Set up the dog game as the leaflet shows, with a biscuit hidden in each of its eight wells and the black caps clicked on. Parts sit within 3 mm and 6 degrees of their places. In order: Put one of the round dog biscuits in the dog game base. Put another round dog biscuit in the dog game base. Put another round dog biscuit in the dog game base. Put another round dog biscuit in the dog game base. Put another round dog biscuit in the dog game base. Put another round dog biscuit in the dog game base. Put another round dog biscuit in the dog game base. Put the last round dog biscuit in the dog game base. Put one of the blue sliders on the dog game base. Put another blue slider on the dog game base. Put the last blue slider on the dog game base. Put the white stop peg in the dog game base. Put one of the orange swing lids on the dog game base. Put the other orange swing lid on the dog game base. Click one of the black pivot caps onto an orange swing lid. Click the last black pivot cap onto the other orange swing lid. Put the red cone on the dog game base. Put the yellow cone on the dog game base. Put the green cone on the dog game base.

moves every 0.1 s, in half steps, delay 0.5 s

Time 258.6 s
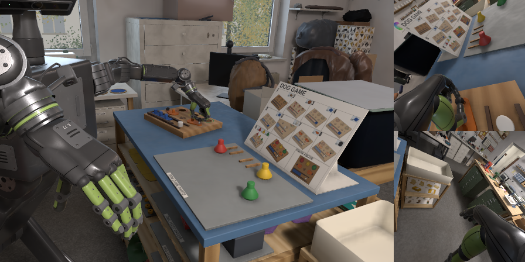C521 R470566342500600500597500475096t515488623i521606624m504606625r487607622l472604602e398562307 L507620593500600500409500542005t517468607i518440608m506455562r490457556l478458551e421560571

Lt503486493i503515491
L499500498
L499504498
L499508498
L499508498
L499508498t502485492i503516490
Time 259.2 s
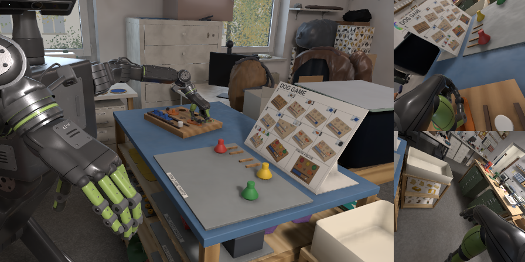C521 R469566342500600500597500475096t515488623i521606624m504606625r487607622l472604602e398562307 L506621593500600500409500542005t517468606i518440608m506455562r490457556l478458551e422560571

L499510498t502483491i503517489
L500512500t503482490i504518488
Lt503482491
hold
hold
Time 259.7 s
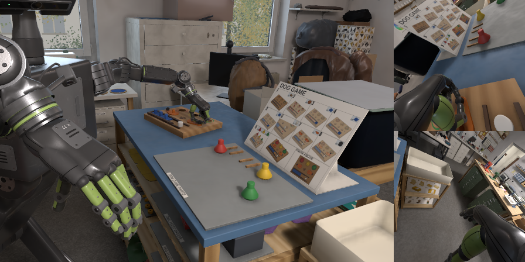C521 R469566342500600500597500475096t515488623i521606624m504606625r487607622l472604602e398562307 L506622593501600500409501542005t518468606i519440608m506455562r490457556l478458551e422560571

L500504500
L500498500
L500494500
L500492500
hold
hold
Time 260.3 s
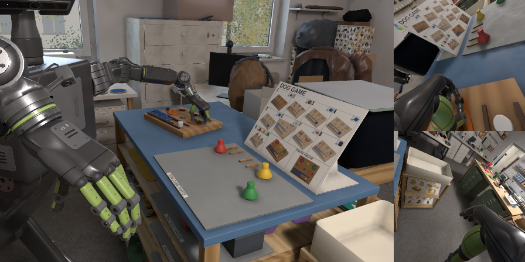C521 R469566341500600500597500475096t515488623i521606624m504606625r487607622l472604602e398562307 L506622593501600500409501542005t517468606i518440608m506455562r490457556l478458551e422560571

L499496498
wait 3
Lt502489495i502512494
Lt500498499i500502499
Lt500502500i500498500
Lt500504501i500496500
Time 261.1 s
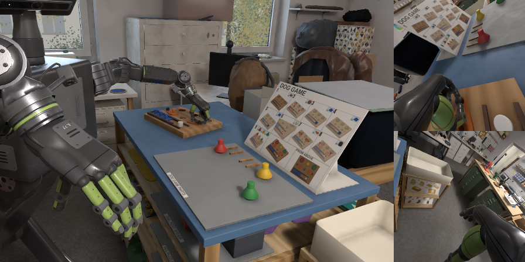C521 R470566342500600500597500475096t515488623i521606624m504606625r487607622l472604602e398562307 L506622593500600500409500542005t517468607i518440608m506455562r490457556l478458551e422560571

L499498498t500505500i500496499
hold
Lt500501499i499497500m500501504r500501502l500501501
Lm500502507r500502506l501502505
L499492498m500502508r500501504l500501504
L499474498m500500506r500503504l501502504
L500456492m500499505r500501504l501502503
L504444478r500501505l501501503
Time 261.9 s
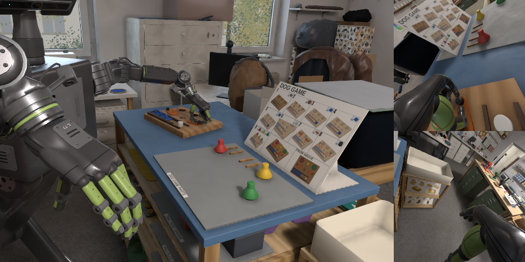C521 R470566342500600500597500475096t515488623i521606624m504606625r487607622l472604602e398562307 L506622593500600500409500542013t517473607i518435607m506455563r490457557l478458551e422560571

L505444469r500500502
L504458472r500500502l500500501
L502476480l500500501
L501488491
Ll500499501
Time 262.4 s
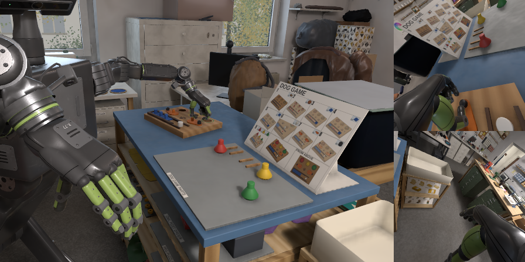C521 R470566342500600500597500475096t515488623i521606624m504606625r487607622l472604602e398562307 L506616592500600500409500542012t517473606i517434608m506457573r490460563l479462557e421559571

hold
L499498498
Lt500500501i500500501m500500501
Lt501504506i499494509m499500509
Lt501517516i499481516m498492528
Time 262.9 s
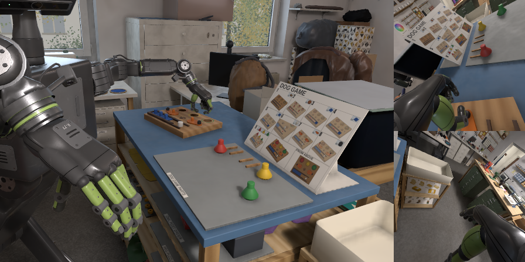C521 R470566342500600500597500475096t515488623i521606624m504606625r487607622l472604602e398562307 L507608587500600500409500542012t517473606i517434608m506456574r490460566l479461559e418558571

Lt499531516i502468514m499466545
Lt498532509i506471506m500443539
Lt498523501i506485501m501453520
Lt498510499i505494500m502469504
Lt499504499i503497499
hold
Lm500498500
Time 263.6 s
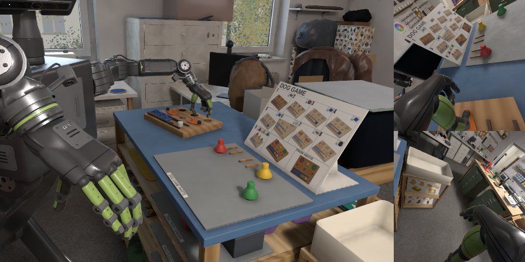C521 R470566342500600500597500475096t515488623i521606624m504606625r487607622l472604602e398562307 L507608587500600500409500542060t517496624i517406625m504437615r490460566l478461559e418558571

L501496496t500489501i500505500m500507500
L503486489t500483502i500510500m500512500
L508478472500498500500t500485501m500512500
L517482442501496502500t500488500i500504498m500512500
L527488418501492502500t500488500i500507499m500512500
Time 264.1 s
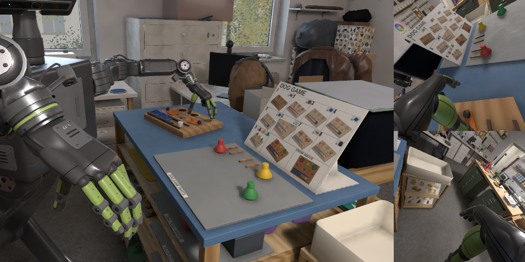C521 R469566342500600500597500475096t515488623i521606624m504606625r487607622l472604602e398562307 L507608587500600500409500542096t515512623i524398625m506394625r490460566l478461559e418558571

L531494404500492500500t500487500i500511500m500512500
L532498402500492500500t500488500i500512500m500512500e513496500
L534498401500490500500t500491500i500512500m500512500e521500500
L534498401499490498500t500497500i500512500m500507500
L532498402497492499500t500493499i500504500m500504499r500500499l500500499
